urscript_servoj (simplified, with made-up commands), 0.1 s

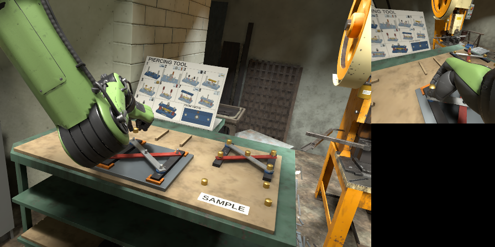R joints -14 36 115 -64 94, 459 -358 93, 46 22 -86, 45 -89 1, 5, tips 15 31 124, 16 58 126, 7 45 63, -10 43 56. Torso joints 826. Base. Camera -385 -508 427, 94 -1 -34, 2 -99 10
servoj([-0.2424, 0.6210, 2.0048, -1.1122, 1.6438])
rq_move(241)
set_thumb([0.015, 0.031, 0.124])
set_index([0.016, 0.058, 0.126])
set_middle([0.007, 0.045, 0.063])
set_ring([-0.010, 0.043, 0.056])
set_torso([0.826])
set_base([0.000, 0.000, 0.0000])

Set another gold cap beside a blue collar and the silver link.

servoj([-0.2384, 0.5919, 1.9773, -1.0910, 1.6056])
rq_move(255)
set_thumb([0.016, 0.042, 0.121])
set_index([0.017, 0.047, 0.122])
set_ring([-0.010, 0.043, 0.055])
set_base([0.000, 0.000, 0.0004])
